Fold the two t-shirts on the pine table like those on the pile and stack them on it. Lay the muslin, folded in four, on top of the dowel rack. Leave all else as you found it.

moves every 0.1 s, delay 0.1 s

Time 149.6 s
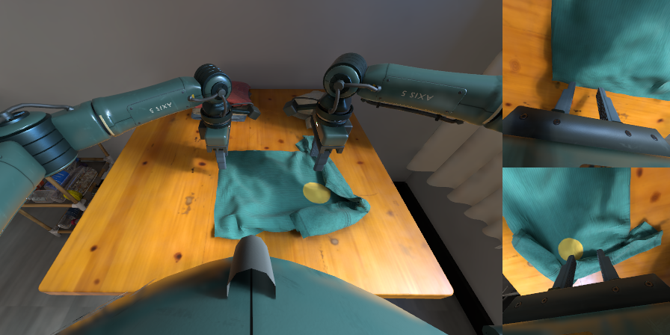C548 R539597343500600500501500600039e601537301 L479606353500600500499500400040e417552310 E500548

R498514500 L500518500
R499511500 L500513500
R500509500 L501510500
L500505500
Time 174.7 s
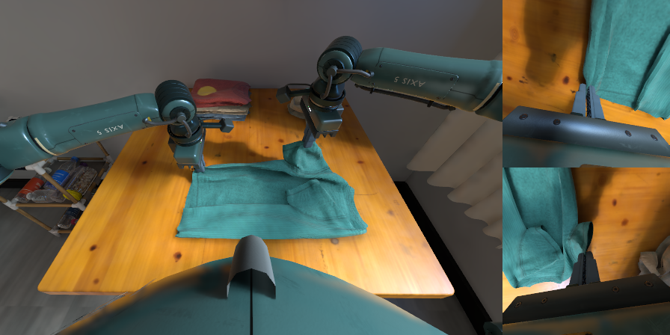C548 R535590353496599514485486598002e598534303 L465604346500598518499518402005e398551301 E500548

R499494474502508501500e514494490 L500497491504500500500
R500496473503508502500e514495489 L500498491504500500500
R500499473503507502500 L500499491504500500500
R500501473502507501500 L500499492504500500500
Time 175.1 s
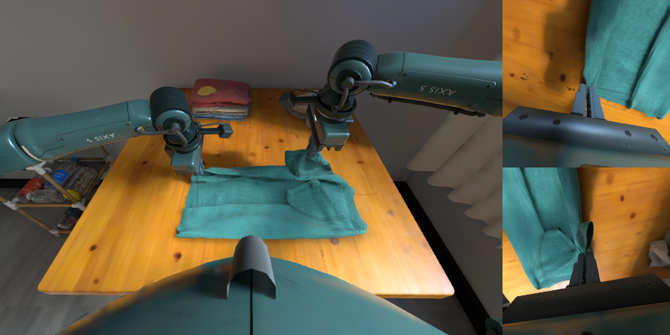C548 R534588341496598518496481598002e603531299 L465603342501597524499524403005e396551299 E500548

R500502474502507501500 L500500491504500500500e494497496
R500504474502508501500 L499501491505500500500
R500508474502508501500 L500501492505500500500
R500510475503508501500 L500503492504500500500
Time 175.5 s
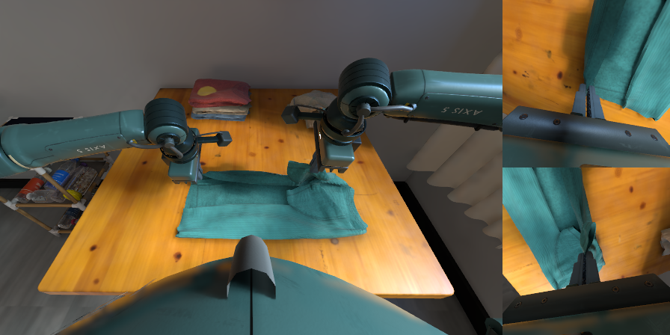C548 R534589330497597522508478597002e607532296 L465603338501595531499531405005e393551297 E500548

R500511476503508502500 L499503492504500500500
R499514477503508502500 L499504492505499500500
R499517480503509501500 L500505493505500500500
R500520482503509501500 L500506495505500500500
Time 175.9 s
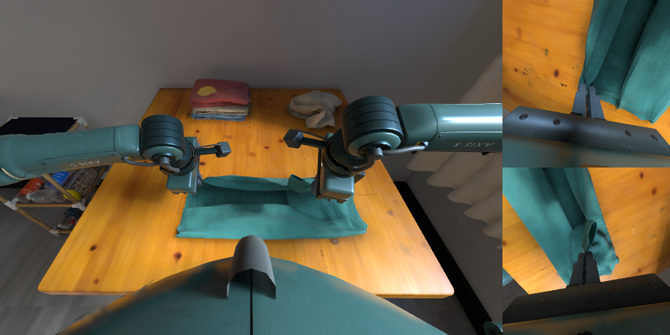C548 R534595319497596527520474595002e610535294 L465605335500593537500537407005e392552296 E500548

R500522485503509502500 L500507496505500500500
R500523488503510502500 L500507496506500500500
R499525491504510502500 L500507497506500500500
R499520494503508501500 L500506498504500500500
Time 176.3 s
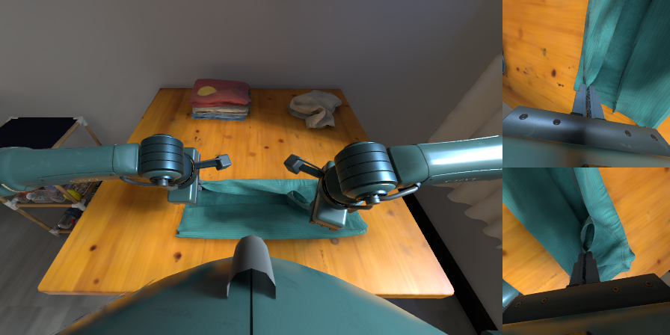C548 R534604313499595532534470589002e609541295 L465608333501590545499545410004e391554294 E500548

R500510497
L500501500501500500500
L500500500
hold
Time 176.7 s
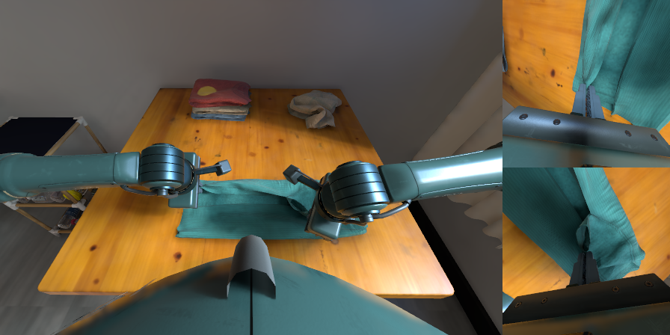C548 R534608312500594534538469587002e608545295 L465609333501588547499547412004e390556294 E500548

R500500500500500500519 L500500500500500500518
hold
hold
hold
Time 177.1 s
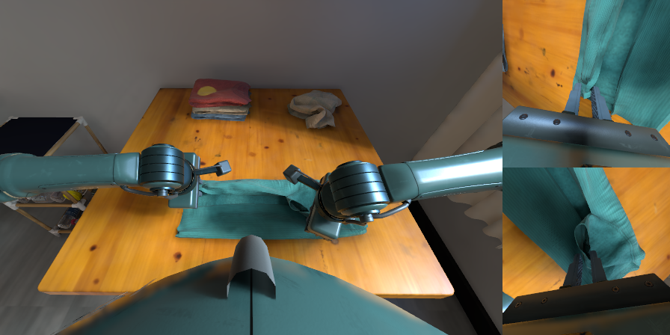C548 R534608312500594534538469587020e608545295 L465609332501588547499547412022e390556293 E500548

hold
hold
R500500499 L500500499498500500500
R497501495495501501500e499496502 L500501495492500500500
R495502491489503501500 L500502491486500500500
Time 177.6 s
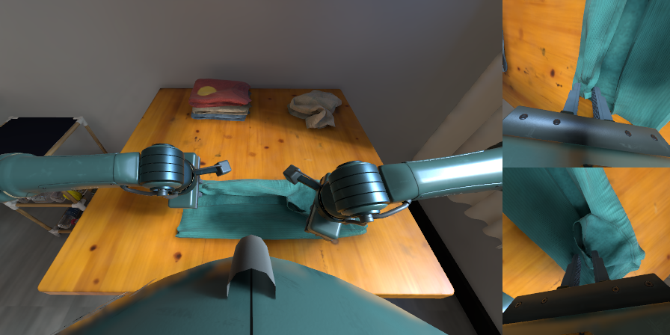C548 R534608312500594534538469587021e608545295 L465609332501589546499546411022e390555294 E500548

R494502489487503501500 L500502489483500501500
R493502488487503501500 L500502488482500501500
R493502487488503501500 L500502487483500500500
R492501486489503500500 L500502485485500500500
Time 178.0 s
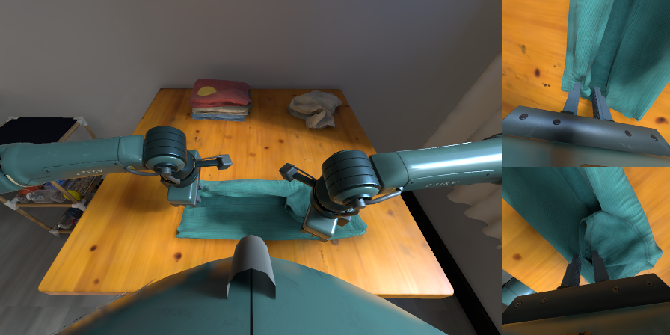C548 R531609307500599517543485589021e606544297 L465610328500597524499524403022e392554295 E500548

R491500485490504500500 L500502484486500500500
R492499486491504501500 L499499484487501500500
R494490489494504501500 L498491486491503500500
R495481494498505500500 L497482489497506500500
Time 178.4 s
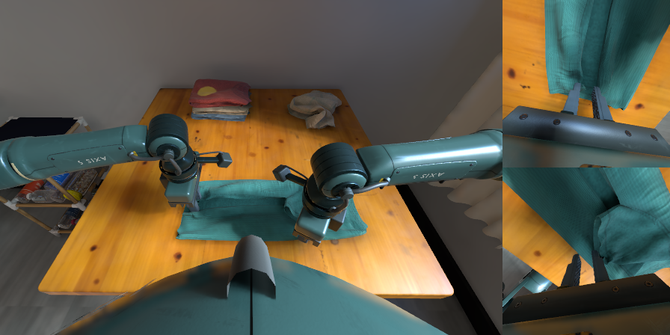C548 R528609301500600502547498588021e603545299 L465610321500600503499503400022e393554296 E500548

R495478500500506500500 L496478492499507500500
R493480508500506500500 L494480494500508501500
R490482519500508500500 L492482495500512501500
R486483529500511500500 L490482495500516500500
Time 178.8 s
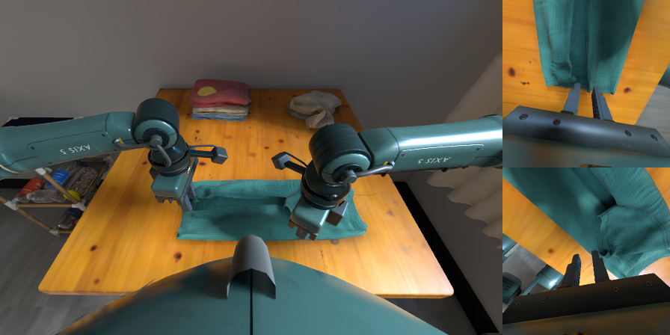C548 R526601301500600500555500584021e601542301 L463602317500600500489500401022e391550295 E500548

R485483535500513500500 L489482495500518500500
R484482537500513500500e482488512 L488482495500518500500
R484482537500512500500 L488481496500518500500
R483482537500512500500 L487482496499518500500
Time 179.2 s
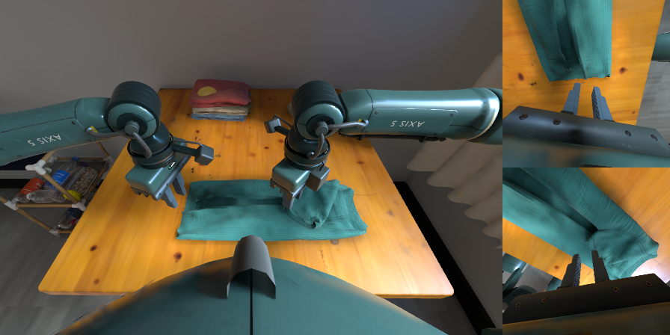C548 R519594316500600500569500573021e594538306 L458594315500600501464501407022e387546292 E500548

R483483538500512500500 L487482495499518501500
R484482538500512500500 L488481495500517501500
R484482537500513500500 L488482495500517500500
R485484535501512501500 L489483496500516500500
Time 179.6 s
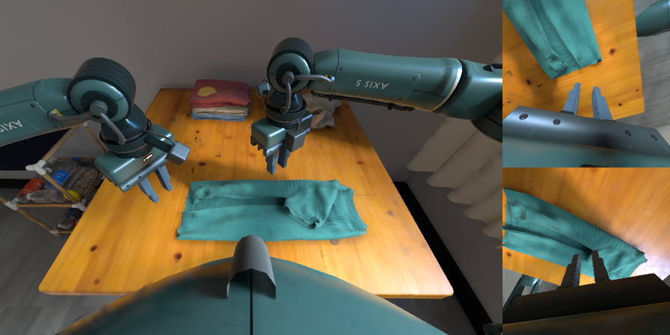C548 R512586332500600499581500559021e584534311 L453586313500600500441500419022e383542288 E500548

R490490521501507500500 L493490497500510500500
R497497507 L498496499
hold
hold
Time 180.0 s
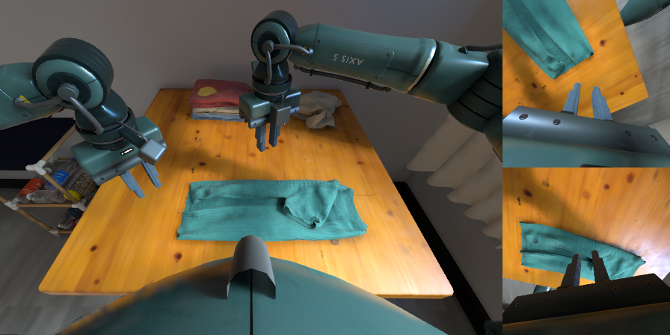C548 R508581342500600500587500549021e576532313 L450581312500600501429501430022e380540286 E500548

R483507498500505500510 L503507497499508500510
R466514497500510500500 L507514494499516500500
R459517496500512500500 L508517493500519500500e504505504
R460516496500513501500 L509516493500520500500e504504504
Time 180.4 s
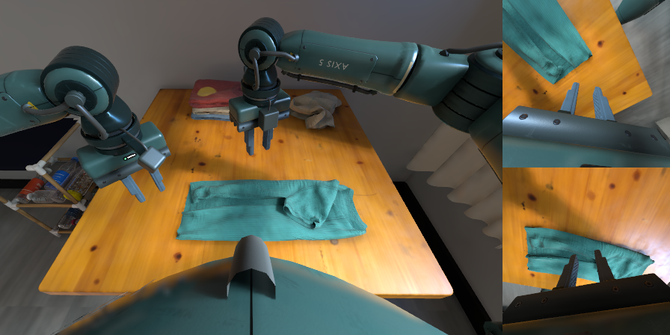C548 R501584341500600500590500543031e570533314 L451584311500600500421500438032e381542287 E500548

R460515496500513501500 L510515493500520500500
R460516496500512500500 L509516493500519500500
R460517495500512500500 L509517493500519500500
R460515496500512500500 L509515493500519500500
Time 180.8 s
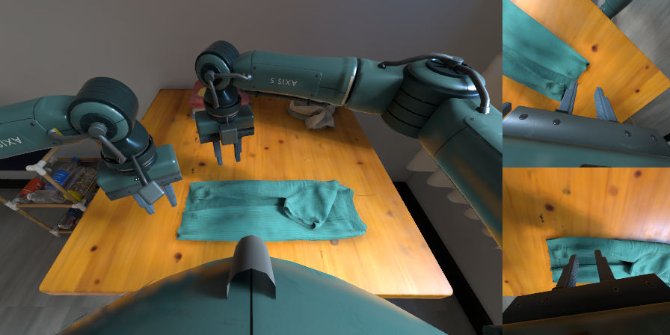C548 R483592339500600500597500525031e554536316 L455591308500600500407500464032e383545288 E500548

R462515496500512500500 L509515493500519500500
R465515496500512500500 L508515494500518500500
R471514497501509501500 L506514495500514500500
R478515497501506501500 L505514496500510500500
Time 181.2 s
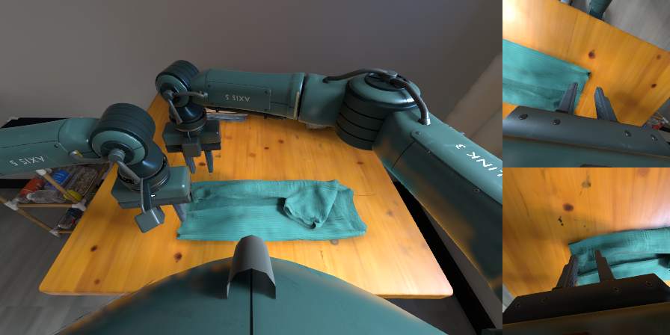C548 R467598338501600499600500507031e538540314 L459598305500600500400500492032e385548291 E500548

R488518499500503500500 L503518498
R495521500 L501521499
R499514500 L500514500
R501505500
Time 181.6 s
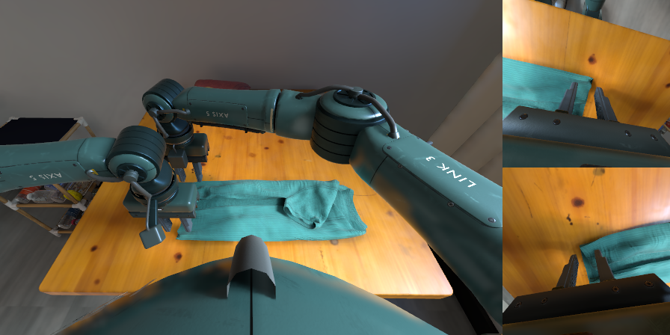C548 R461606337500600500600500501031e531544311 L460606304500600500400500501032e386552290 E500548

hold
hold
hold
hold
R500506500 L500506500
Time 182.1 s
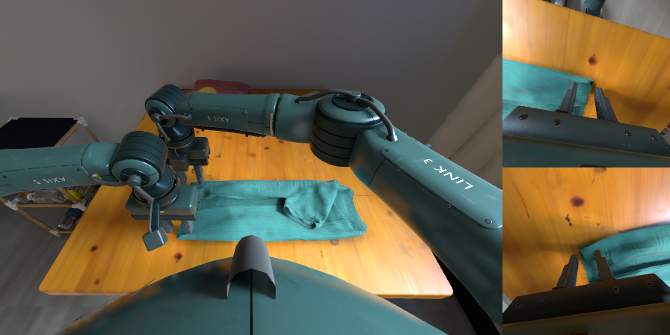C548 R461607337500600500600500501031e531545311 L460607304500600500400500501032e386553290 E500548

R501512499 L501513501
R501514499 L501514500
R501511500 L501511500
R500509500 L501509500
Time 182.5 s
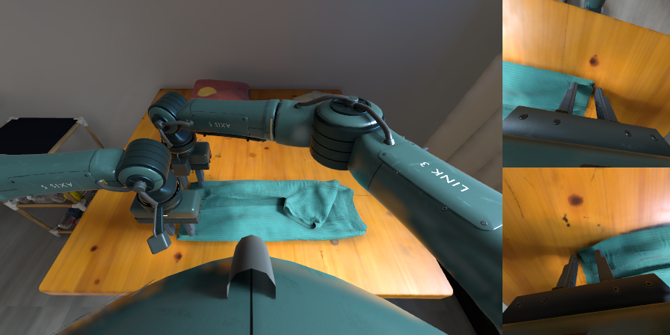C548 R461611337500600500600500501031e531547311 L460611304500600500400500501032e387555290 E500548

R500508500 L500508500
hold
R500502500
L500502500
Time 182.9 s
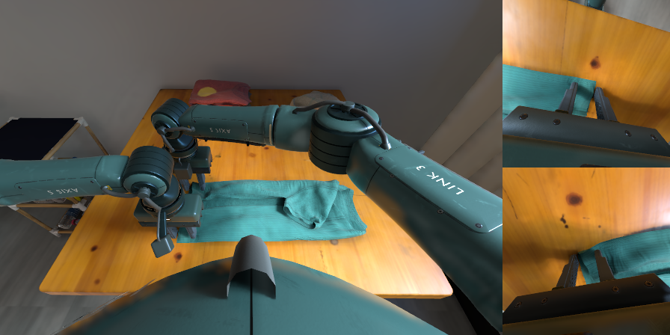C548 R461614337500600500600500501031e531548311 L461614304500600500400500501032e387556290 E500548

hold
R500502500500500500494 L500502500499500500494
R501502500
R502502500500501501494 L501502500500500500494
R502502500500501501494 L502502500500500500494
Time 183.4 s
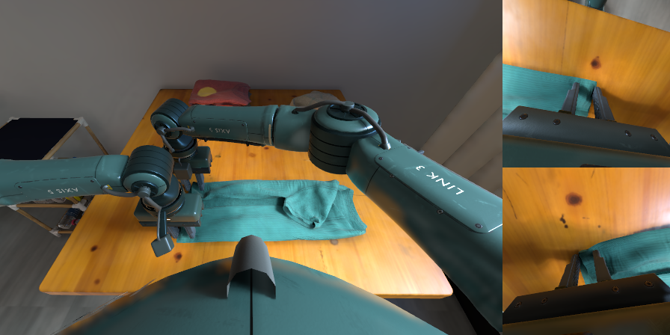C548 R461614337501600500600499501025e530548311 L461614304500600500400500501027e387556290 E500548

R502502500500500500494 L502502500500500501494
R502502500500500500494 L501501500500500501494
R502502501500500500494 L501501500500500500494
R503502501500500500495 L502502500500500500495
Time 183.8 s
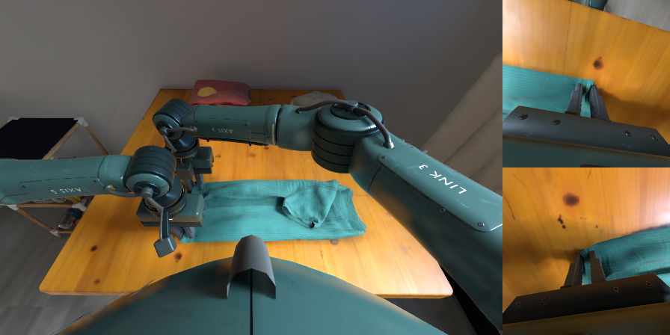C548 R462614337500600500600500501014e532548311 L462614304500600500400500501015e388556291 E500548

R503502500500500500497 L502502500500500500497
R503502500500500500497 L502501500499500501497
R503502501 L502501500
R503502501500500500497 L502502500500500500497
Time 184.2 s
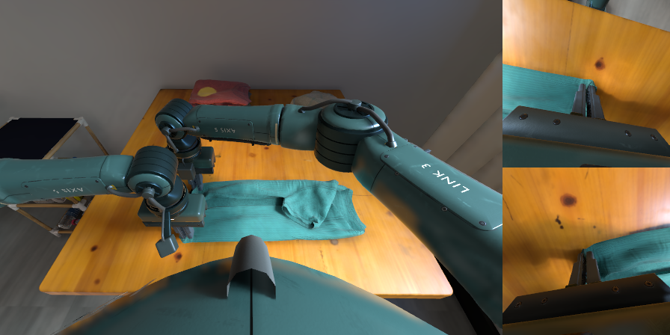C548 R463614337500600500600500501003e533548312 L463614304500600500400500501004e388556292 E500548

R503502501 L502502500
hold
R501502501500500500504
R501502500
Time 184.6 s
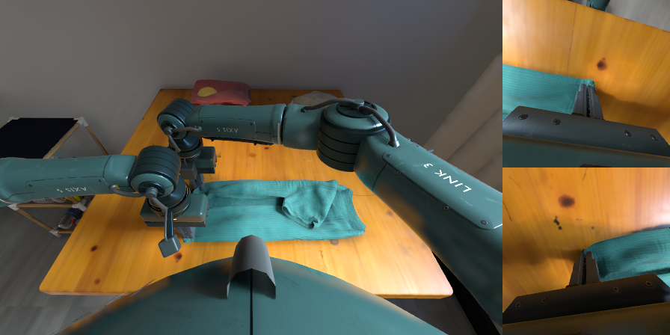C548 R464614337500600500600500501003e534548312 L464614304500600500400500501002e389557292 E500548

L500501500500500500504
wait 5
R505489501500500501500 L504488500500500502500
R508475501500500503500 L507475500500500503500
R510467501500500504500 L509468500500500504500e515483518
